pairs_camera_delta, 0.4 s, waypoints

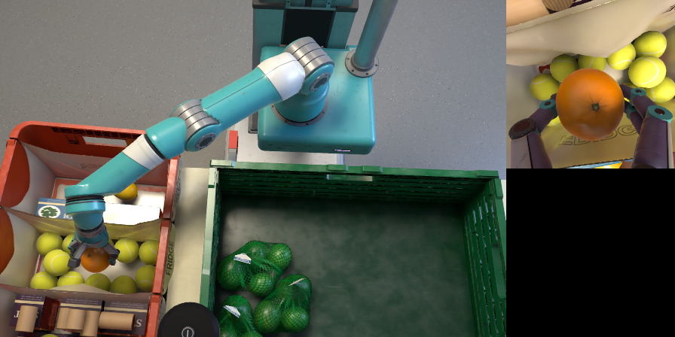R -370 207 1153, -15 64 76, -97 -26 3, 63, tips 0 -40 122, 10 37 123, -10 37 123. Camera 1875, 1 -37 -93

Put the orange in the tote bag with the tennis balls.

position x=-1 y=+20 z=+51 grip=-15 thumb thumb_x=+0 thumb_y=+20 thumb_z=-2 index index_x=+0 index_y=-16 index_z=-2 middle middle_x=+0 middle_y=-15 middle_z=-2
